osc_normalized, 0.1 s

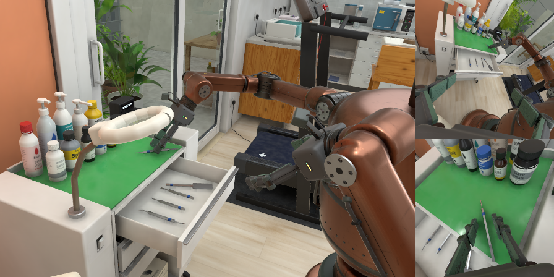R 598 -543 897, 59 -1 -81, -3 -100 0, 40. L 493 36 1128, 10 -80 -60, -90 -32 28, 138. Camera 878 554 1485, -36 -82 -44, -93 37 7

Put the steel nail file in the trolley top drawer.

[-0.001, 0.001, -0.009, 0.000, 0.000, 0.000, 1.00, 0.000, 0.000, 0.000, 0.000, 0.000, 0.000, -1.00]
